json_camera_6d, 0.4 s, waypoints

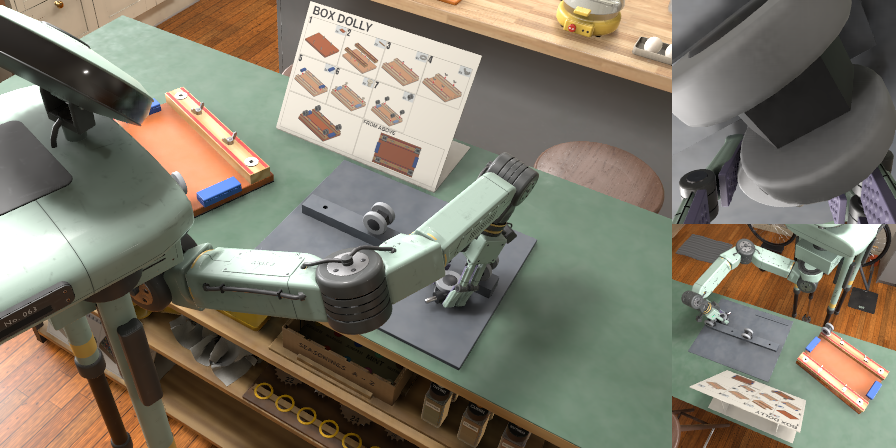R 206 115 1298, -33 77 55, 42 64 -64, 49. Base. Camera 1894, 2 -72 -69
{"arm": {"position": [0.206, 0.115, 1.298], "rotation": [0.845, -0.017, 0.535, 0.421, 0.640, -0.643], "gripper": 0.049}, "base": [0.000, 0.000, 0.000]}

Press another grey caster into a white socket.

{"arm": {"position": [0.206, 0.109, 1.293], "rotation": [0.845, -0.018, 0.535, 0.421, 0.640, -0.643], "gripper": 0.034}, "base": [-0.001, 0.000, 0.000]}
